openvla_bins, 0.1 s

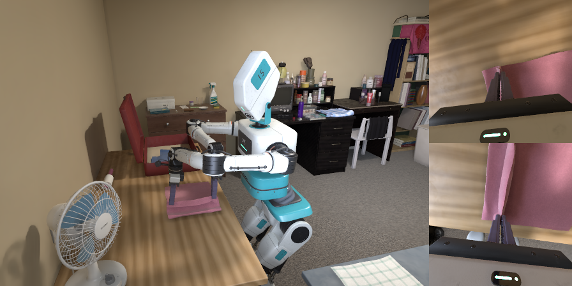R -3 271 1385, -3 95 32, -23 -32 92, 5. L -214 293 1341, -15 94 30, -15 -32 93, 5. Base. Camera 783, -2 -94 -34

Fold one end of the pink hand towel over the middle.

127 131 134 128 128 128 10 127 131 134 128 128 128 10 128 128 128
